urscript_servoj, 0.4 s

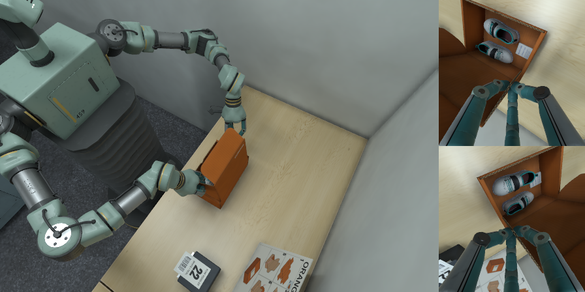R joints 84 23 -101 102 87 -65 64, 521 13 194, 24 35 -90, 72 56 41, 0, tips 0 -7 146, 9 6 148, -6 2 146. L joints 48 53 -48 105 101 -91 29, 519 257 195, 25 -35 -90, -73 55 -41, 0, tips 0 6 146, 9 -6 147, -6 -2 146. Torso joints 484. Base. Camera 777 -197 1111, -28 37 -88, 84 53 -4
servoj([1.4681, 0.4076, -1.7557, 1.7866, 1.5166, -1.1429, 1.1092]) # right
rq_move(255) # right
set_thumb([0.000, -0.007, 0.146]) # right
set_index([0.009, 0.006, 0.148]) # right
set_middle([-0.006, 0.002, 0.146]) # right
servoj([0.8317, 0.9294, -0.8323, 1.8347, 1.7690, -1.5958, 0.5071]) # left
rq_move(255) # left
set_thumb([0.000, 0.006, 0.146]) # left
set_index([0.009, -0.006, 0.147]) # left
set_middle([-0.006, -0.002, 0.146]) # left
set_torso([0.484])
set_base([0.000, 0.000, 0.0000])

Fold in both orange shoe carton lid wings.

servoj([1.1311, 0.4159, -1.6013, 2.0439, 0.8495, -1.4558, 1.7923]) # right
rq_move(231) # right
set_thumb([0.000, 0.010, 0.137]) # right
set_index([-0.015, -0.009, 0.130]) # right
set_middle([0.014, -0.008, 0.131]) # right
servoj([0.4461, 0.9930, -0.6819, 2.1291, 1.1376, -1.1594, 0.8391]) # left
rq_move(234) # left
set_thumb([0.000, -0.010, 0.136]) # left
set_index([-0.013, 0.008, 0.131]) # left
set_middle([0.014, 0.008, 0.131]) # left
set_base([0.000, 0.000, -0.0003])
